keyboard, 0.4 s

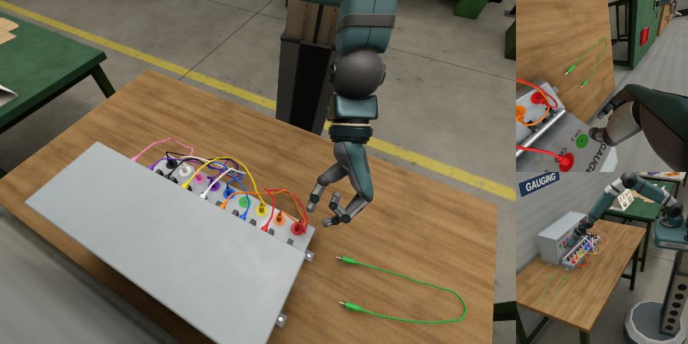R 109 415 184, -61 67 -43, 74 29 -60, 11, tips 15 29 124, 16 66 125, 7 43 74. Camera 1447, -1 83 55, 100 1 0

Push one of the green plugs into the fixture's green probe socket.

> d33 s20 i1 e10 l11 x1
